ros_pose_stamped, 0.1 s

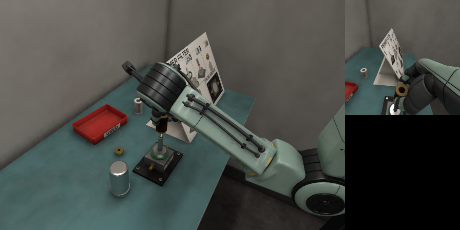R 446 -171 205, 35 -21 -92, -52 -86 0, 25, tips 20 32 149, 31 76 151, 8 77 150, -14 51 67. Camera 326 337 636, 14 -77 -63, -96 -25 9
pose: {position: {x: 0.4457, y: -0.1707, z: 0.2050}, orientation: {x: 0.943, y: -0.263, z: 0.198, w: 0.054}}
gripper: {position: 0.0252}
thumb: {thumb_x: 0.0196, thumb_y: 0.0320, thumb_z: 0.1485}
index: {index_x: 0.0309, index_y: 0.0756, index_z: 0.1505}
middle: {middle_x: 0.0082, middle_y: 0.0769, middle_z: 0.1497}
ring: {ring_x: -0.0136, ring_y: 0.0514, ring_z: 0.0673}

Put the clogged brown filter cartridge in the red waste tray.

pose: {position: {x: 0.4491, y: -0.1721, z: 0.2159}, orientation: {x: 0.948, y: -0.242, z: 0.199, w: 0.050}}
gripper: {position: 0.0101}
thumb: {thumb_x: 0.0216, thumb_y: 0.0520, thumb_z: 0.1435}
index: {index_x: 0.0290, index_y: 0.0636, index_z: 0.1475}
middle: {middle_x: 0.0081, middle_y: 0.0690, middle_z: 0.1467}
ring: {ring_x: -0.0136, ring_y: 0.0505, ring_z: 0.0678}
